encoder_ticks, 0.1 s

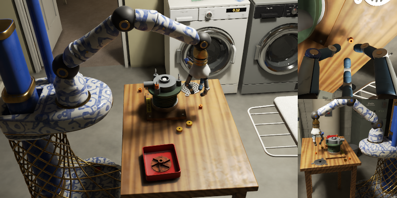R joints 6 46 10 72 -8 62 2, 628 0 904, -1 0 -100, 100 5 -1, 34, tips 0 -25 147, 21 12 146, -22 12 147. Torso joints 508. Base. Camera 410 -1197 1784, -1 80 -61, 100 -3 -4
2115,2574,2161,2873,1959,2757,2071,34,0,-25,147,21,12,146,-22,12,147,508,0,0,2048

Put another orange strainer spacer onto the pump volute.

2110,2625,2155,2857,1957,2717,2076,34,0,-26,146,22,12,146,-22,12,146,508,0,0,2048
